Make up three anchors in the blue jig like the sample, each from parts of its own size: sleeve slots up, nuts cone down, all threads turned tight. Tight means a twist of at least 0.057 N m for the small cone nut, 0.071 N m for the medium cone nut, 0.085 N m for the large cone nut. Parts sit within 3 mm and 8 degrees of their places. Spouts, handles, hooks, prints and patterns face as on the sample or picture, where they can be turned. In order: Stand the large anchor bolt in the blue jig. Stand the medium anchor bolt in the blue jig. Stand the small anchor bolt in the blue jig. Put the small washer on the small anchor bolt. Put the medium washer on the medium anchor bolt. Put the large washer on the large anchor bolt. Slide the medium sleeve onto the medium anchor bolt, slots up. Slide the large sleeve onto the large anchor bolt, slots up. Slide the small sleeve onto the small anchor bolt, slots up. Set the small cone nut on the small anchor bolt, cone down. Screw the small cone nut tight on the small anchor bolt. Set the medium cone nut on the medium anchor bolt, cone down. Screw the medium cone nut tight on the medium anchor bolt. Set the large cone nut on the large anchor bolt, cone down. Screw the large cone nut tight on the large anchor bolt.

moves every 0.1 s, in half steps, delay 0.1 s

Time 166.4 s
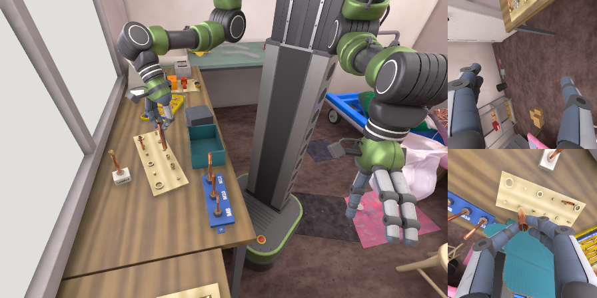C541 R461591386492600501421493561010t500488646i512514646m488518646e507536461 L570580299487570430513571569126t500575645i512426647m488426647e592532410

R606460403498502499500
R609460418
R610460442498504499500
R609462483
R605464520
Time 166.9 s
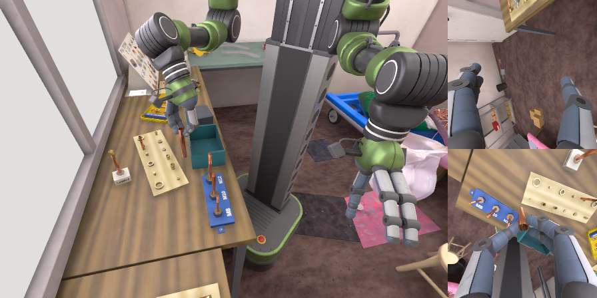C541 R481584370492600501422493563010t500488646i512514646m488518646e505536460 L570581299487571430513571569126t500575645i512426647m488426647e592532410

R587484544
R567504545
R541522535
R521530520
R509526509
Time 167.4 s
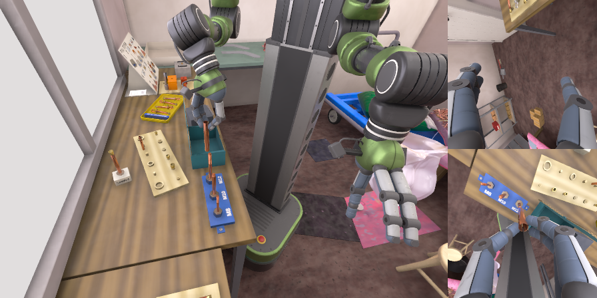C541 R495583376492600501423493563010t500488646i512514646m488518646e506535470 L570580300487570430513571569126t500575645i512426647m488426647e592532410

R503516503
R502506501500502500500
hold
hold
hold
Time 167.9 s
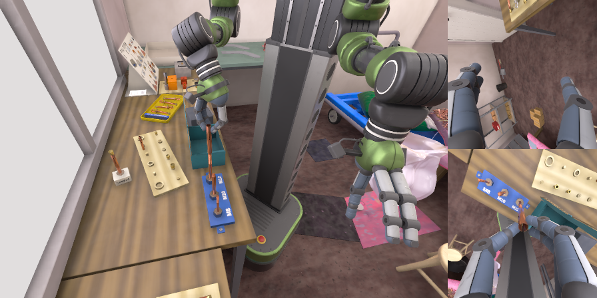C541 R496585376492600501423493564010t500488646i512514646m488518646e506535471 L570580299487570430513571569126t500575645i512426647m488426647e592532410

R499500502
hold
R497502501
R498502499
R498504499
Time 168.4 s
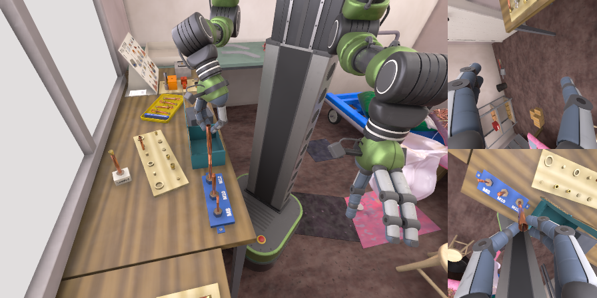C541 R496586376492600501423493564010t500488646i512514646m488518646e506535471 L570580299487570430513571569126t500575645i512426647m488426647e592532410

R500506500
R499510502
R499512502
R501514503
hold
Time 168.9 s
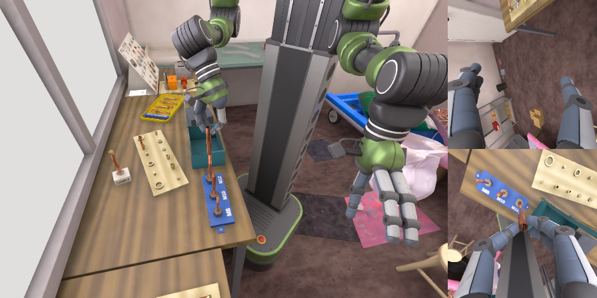C541 R496587376492600501423493564010t500488646i512514646m488518646e506535471 L570580299487570430513571569126t500575645i512426647m488426647e592532410

R501506503
hold
hold
hold
R502512501
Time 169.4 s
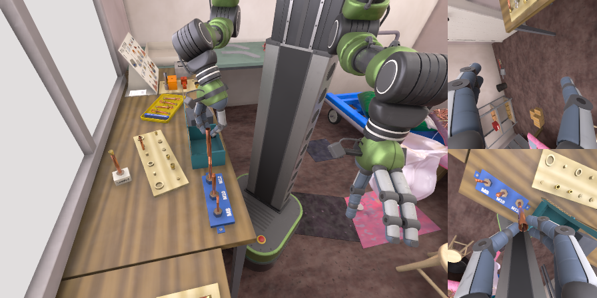C541 R496589376492600501423493564010t500488646i512514646m488518646e507535471 L570580299487570430513571569126t500575645i512426647m488426647e592532410

R502526501
R502548501
R502564501
R501576503
R501582503
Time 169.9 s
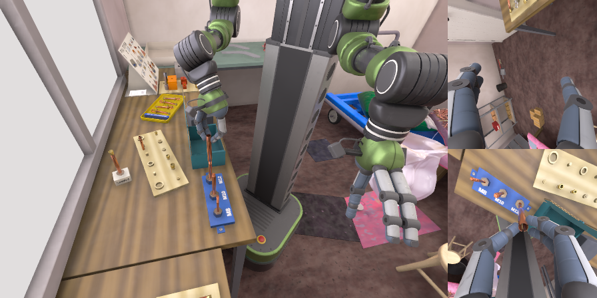C541 R496598376492600501423493564010t500488646i512514646m488518646e506535471 L570580299487570430513571569126t500575645i512426647m488426647e592532410

R501584503
R501582503
R501572503
R501556503
R501536503
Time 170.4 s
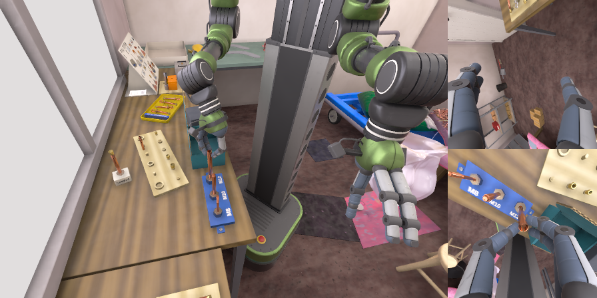C541 R496613376492600501423493564010t500488646i512514646m488518646e506535469 L570580299487570430513571569126t500575645i512426647m488426647e592532410

hold
hold
hold
hold
Rt500499500i500495498
Rt500499500i500498499
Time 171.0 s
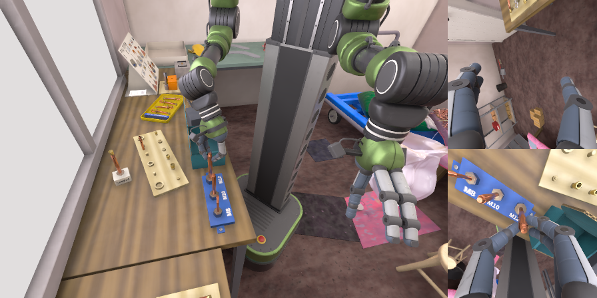C541 R496615376492600501423493564011t500488646i512514646m488518646e506535468 L570580299487570430513571569126t500575645i512426647m488426647e592532410

Ri500501500m500501500
Rt500499500i500503500m500503500
Rt500498500i500504500m500504500
Rt500496500i500505500m500505500
Rt500494499i500503500m500502500
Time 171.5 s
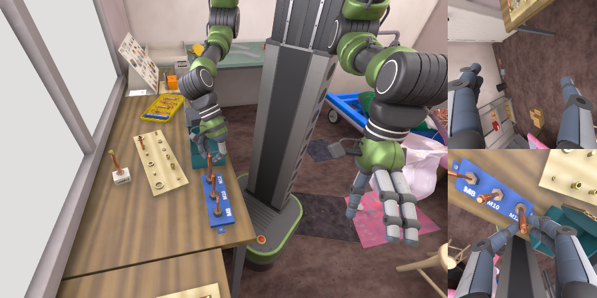C541 R496615376492600501423493564017t500485646i512517646m488521647e506535468 L570580299487570430513571569126t500575645i512426647m488426647e592532410

Rm500499500
Rm500497500
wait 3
R500498500
R500486500
R500472500
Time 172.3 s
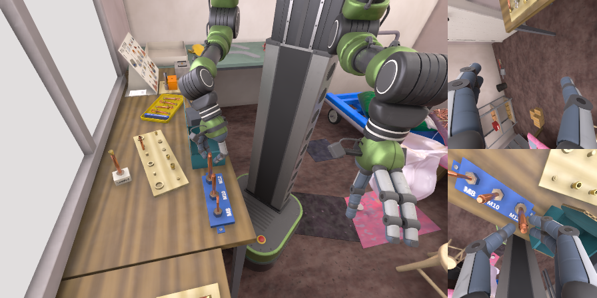C541 R496615376492600501423493564022t500480645i512519646m488519646e506535468 L570580299487570430513571569126t500575645i512426647m488426647e592532410

R500446500
R497428497
R487432481
R475452462500498500500
R454482434
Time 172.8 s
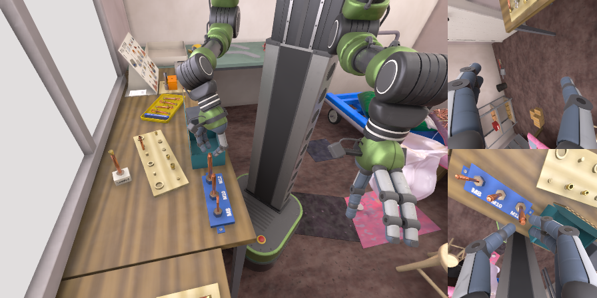C541 R495605375492600501423494564022t500480645i512519646m488519646e506536468 L570580299487570430513571569126t500575645i512426647m488426647e592532410

R438504420
R420518436500498500500
R410522468500498500500
R401526518
R398526561500498500500
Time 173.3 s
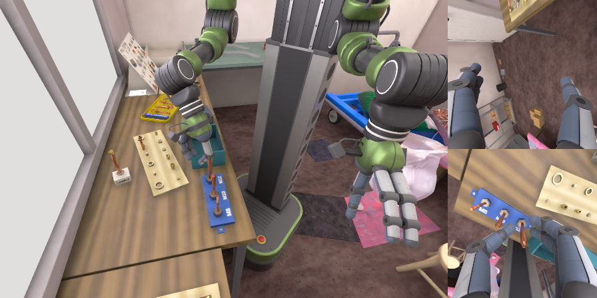C541 R482606364493600501422494563022t500480645i512519646m488519646e502536454 L570581299487571430513571569126t500575645i512426647m488426647e592532410

R396526590500496500500
R396524604
R397526607
R394526608500498500500
R395526606
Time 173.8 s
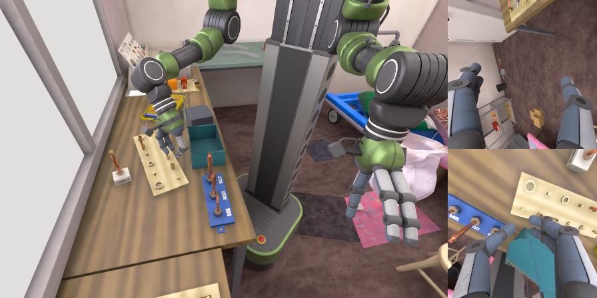C541 R461611380493600500421495561022t500480645i512519646m488519646e504536457 L570580300487570430513571569126t500575645i512426647m488426647e592532411

R396526609502498501500
R396526609502496501500
R396526611
R394526608
R396526609502498501500
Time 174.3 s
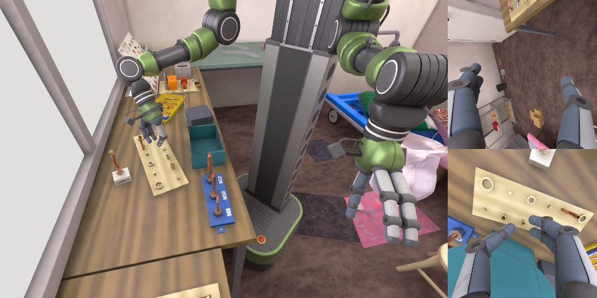C541 R441616400494600500420495560022t500480645i512519646m488519646e501536454 L570580299487570430513571569126t500575645i512426647m488426647e592532410

R403524601
R413522589502498501500
R436520567
R458518543
R480514523
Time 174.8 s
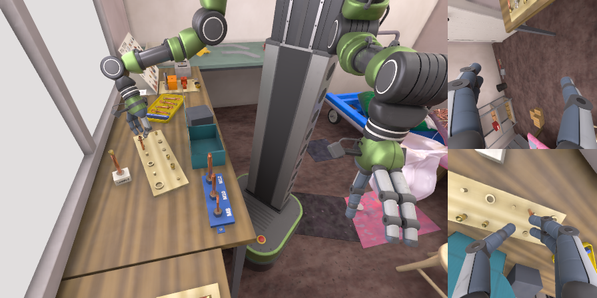C541 R424621417494600500419495559022t500480645i512519646m488519646e490536452 L569580299487570430513571569126t500575645i512426647m488426647e592532410

hold
R498502506
hold
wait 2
R502504501
R503512503499500502500
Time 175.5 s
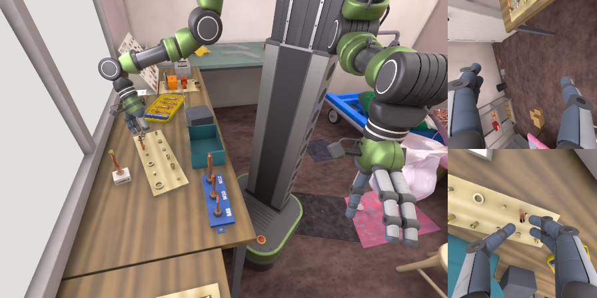C541 R422623419494600501419495559022t500480645i512519646m488519646e489535452 L569580299487570430513571569126t500575645i512426647m488426647e592532410

R505526504
R503534503
R503536503
R502528501
R504518501
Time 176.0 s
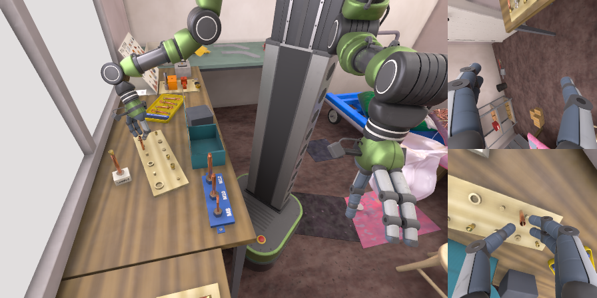C541 R423628420493600501419494559022t500480645i512519646m488519646e487535451 L569580299487570430513571569126t500575645i512426647m488426647e592532410

hold
R502502501
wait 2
Rt500503501i500497501
Ri500494498
Ri500494498
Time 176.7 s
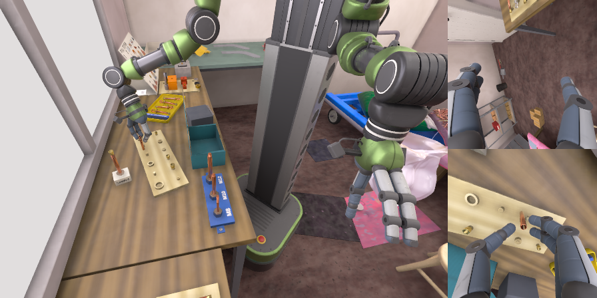C541 R423630420493600500419494559021t500481646i512518647m488519646e487535451 L569580299487570430513571569126t500575645i512426647m488426647e592532410

Rt500504500i500493498
Rt500505500i500495499
Rt500505500i500495499
Rt500504499i500495498
Ri500495498
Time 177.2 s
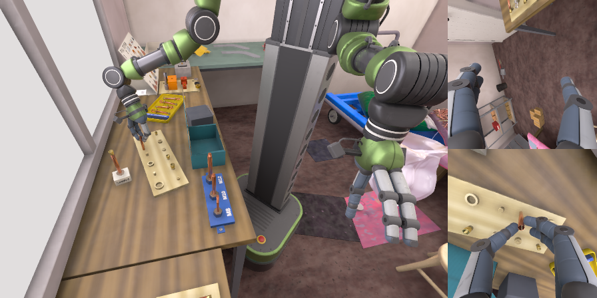C541 R423630420493600500419494559011t500487646i512510644m488519646e487535451 L569580299487570430513571569126t500575645i512426647m488426647e592532410

Rt500504499i500495498
Rt500506499i500495498
Rt500505499
Rt500506499
hold
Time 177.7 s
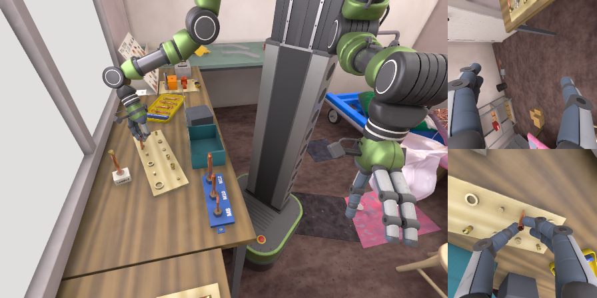C541 R423630420493600500419494559008t500489646i512508644m488519646e487535451 L569580299487570430513571569126t500575645i512426647m488426647e592532410

Rt500506498
hold
R502486501
R503472499
R514456490
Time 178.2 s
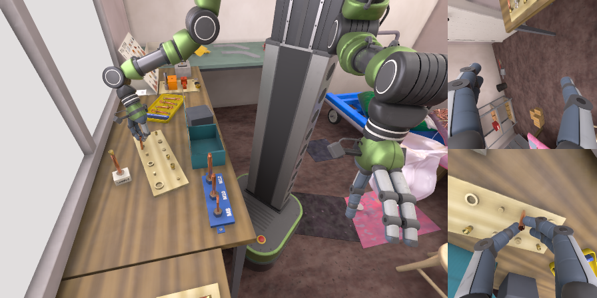C541 R423629420493600501419494559007t500490646i512509644m488519646e488535451 L569580299487570430513571569126t500575645i512426647m488426647e592532410

R529446476
R556448451501498498500
R576454428
R595462411499498496500
R604464404
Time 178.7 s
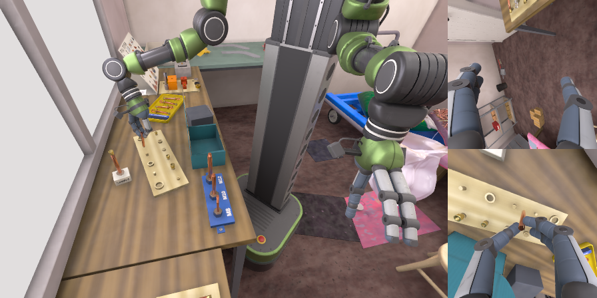C541 R431620412494600501419494558007t500490646i512509644m488519646e497536453 L569580300487570430513571569126t500575645i512426647m488426647e592532410

R609466401499500496500
R609466401499498496500
R609466399500498494500
R609466399
R609466399497500495500
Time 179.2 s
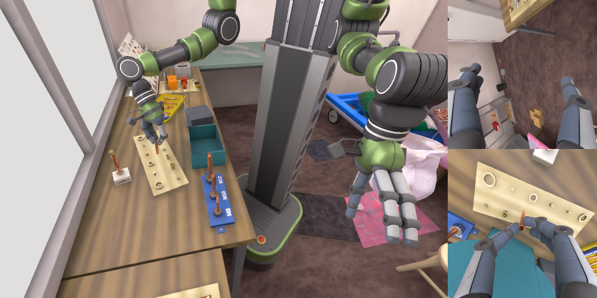C541 R451614393496600502418496557007t500490646i512509644m488519646e503536456 L570580299487570430513571569126t500575645i512426647m488426647e592532410

R609466399497500495500
R609466399497500495500
R610466397498498493500
R610466397
R610466397
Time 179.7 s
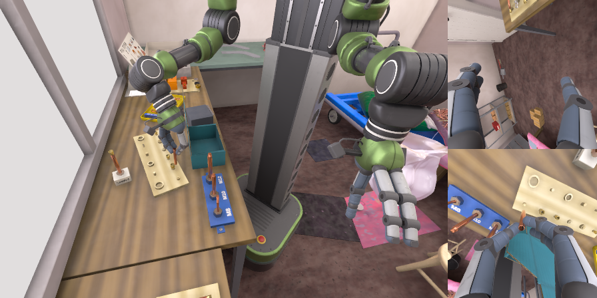C541 R472607373499600501418498557007t500490646i512509644m488519646e502536454 L570580299487570430513571569126t500575645i512426647m488426647e592532410

R610468397499500496500
R610466397498500493500
R607468401
R601470405497498495500
R586486419499498496500
